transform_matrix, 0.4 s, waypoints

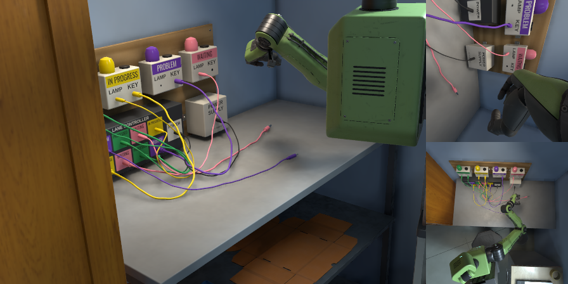R 445 -478 1095, -17 -81 -56, 99 -13 -11, 13, tips 17 27 106, 17 67 108, 6 43 74, -10 40 66. Base. Camera -114 998 1455, 43 -83 -36, -90 -44 -6
matrix: -0.017 0.986 -0.166 0.445 0.572 -0.127 -0.810 -0.478 -0.820 -0.109 -0.562 1.095; gripper: 0.013; thumb: 0.017 0.027 0.106; index: 0.017 0.067 0.108; middle: 0.006 0.043 0.074; ring: -0.010 0.040 0.066
base: 0.000 0.000 0.000

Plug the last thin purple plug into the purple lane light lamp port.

matrix: 0.263 0.953 -0.151 0.384 0.735 -0.300 -0.608 -0.445 -0.625 0.049 -0.779 0.946; middle: 0.006 0.044 0.074; ring: -0.010 0.040 0.067
